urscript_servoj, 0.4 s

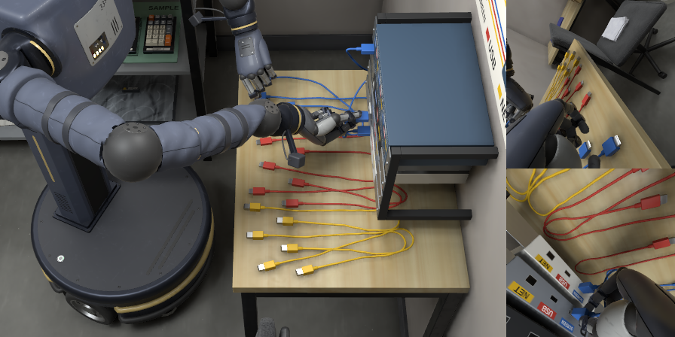R joints 103 15 -123 93 31 -17 -93, 636 100 142, 67 74 5, -1 9 -100, 0, tips 16 38 124, 16 58 125, 7 45 63, -10 42 56, -22 42 51. L joints 68 70 -92 142 40 -49 14, 389 168 43, 31 14 -94, -42 91 0, 19, tips 17 -23 106, 17 -71 107, 6 -44 74, -10 -40 66, -21 -39 60. Torso joints 647. Camera 886 -827 1394, -26 49 -84, 90 43 -3
servoj([1.7936, 0.2593, -2.1533, 1.6158, 0.5388, -0.3004, -1.6204]) # right
rq_move(255) # right
set_thumb([0.016, 0.038, 0.124]) # right
set_index([0.016, 0.058, 0.125]) # right
set_middle([0.007, 0.045, 0.063]) # right
set_ring([-0.010, 0.042, 0.056]) # right
set_little([-0.022, 0.042, 0.051]) # right
servoj([1.1949, 1.2237, -1.5989, 2.4775, 0.6956, -0.8636, 0.2401]) # left
rq_move(205) # left
set_thumb([0.017, -0.023, 0.106]) # left
set_index([0.017, -0.071, 0.107]) # left
set_middle([0.006, -0.044, 0.074]) # left
set_ring([-0.010, -0.040, 0.066]) # left
set_little([-0.021, -0.039, 0.060]) # left
set_torso([0.647])

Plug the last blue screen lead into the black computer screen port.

servoj([1.7990, 0.2387, -2.1689, 1.5810, 0.5578, -0.2778, -1.6225]) # right
rq_move(254) # right
set_thumb([0.020, 0.071, 0.107]) # right
set_index([0.023, 0.025, 0.108]) # right
set_ring([-0.011, 0.042, 0.056]) # right
set_little([-0.021, 0.041, 0.052]) # right
servoj([1.1952, 1.2239, -1.5995, 2.4726, 0.6999, -0.8590, 0.2358]) # left
set_thumb([0.017, -0.023, 0.107]) # left
set_middle([0.006, -0.043, 0.074]) # left
set_little([-0.022, -0.039, 0.059]) # left
